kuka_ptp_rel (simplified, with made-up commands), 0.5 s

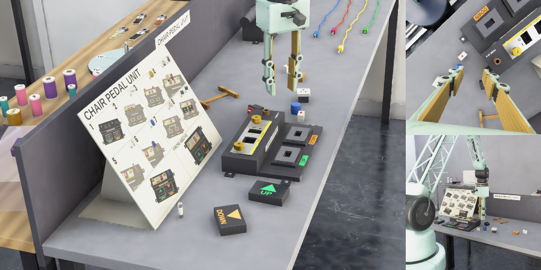R joints -3 33 116 1 30 49, 706 38 106, 1 1 -100, 73 68 1, 52. Torso joints 97. Camera 274 1689 864, 33 -82 -47, -94 -35 -6

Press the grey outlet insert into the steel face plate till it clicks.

PTP_REL {A1 6.46, A2 -0.13, A3 2.80, A4 0.30, A5 -2.68, A6 -43.78}
